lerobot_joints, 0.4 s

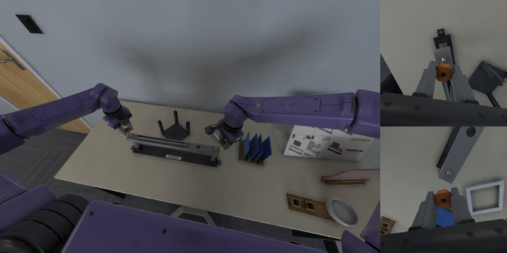R joints 126 27 54 112 94 76 -79, 434 -84 212, 0 -1 -100, 80 60 0, 28. L joints 139 79 36 115 65 98 68, 435 383 197, 0 0 -100, 92 -39 0, 28. Torso joints 759. Base. Camera 124 14 707, 60 11 -79, 18 -98 0
{"right_j1.pos": 125.6, "right_j2.pos": 27.5, "right_j3.pos": 53.8, "right_j4.pos": 112.2, "right_j5.pos": 93.5, "right_j6.pos": 75.8, "right_j7.pos": -79.2, "right_grip.pos": 30, "left_j1.pos": 139.0, "left_j2.pos": 79.4, "left_j3.pos": 36.0, "left_j4.pos": 114.8, "left_j5.pos": 64.8, "left_j6.pos": 98.0, "left_j7.pos": 68.4, "left_grip.pos": 30, "t1.pos": 758.6, "forward.pos": 0.0, "left.pos": 0.0, "turn_left.pos": 0.0}

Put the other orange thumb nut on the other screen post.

{"right_j1.pos": 122.3, "right_j2.pos": 23.0, "right_j3.pos": 55.3, "right_j4.pos": 109.8, "right_j5.pos": 93.3, "right_j6.pos": 73.9, "right_j7.pos": -76.2, "right_grip.pos": 19, "left_j1.pos": 139.0, "left_j2.pos": 79.5, "left_j3.pos": 36.0, "left_j4.pos": 114.9, "left_j5.pos": 64.8, "left_j6.pos": 98.0, "left_j7.pos": 68.4, "left_grip.pos": 19, "t1.pos": 758.6, "forward.pos": 0.0, "left.pos": 0.0, "turn_left.pos": 0.0}
